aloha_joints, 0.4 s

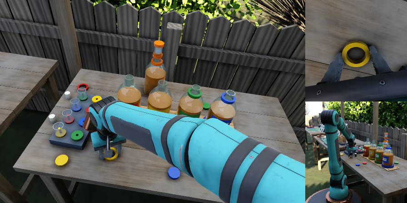R joints -30 -14 136 0 58 18, 397 193 15, 0 0 -100, -21 98 0, 53. Camera -23 169 691, 70 -19 -69, -18 -98 9
[-0.520, -0.253, 2.373, 0.001, 1.019, 0.311, 0.48]

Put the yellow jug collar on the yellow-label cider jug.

[-0.446, -0.287, 2.298, 0.002, 1.128, 0.237, 0.43]
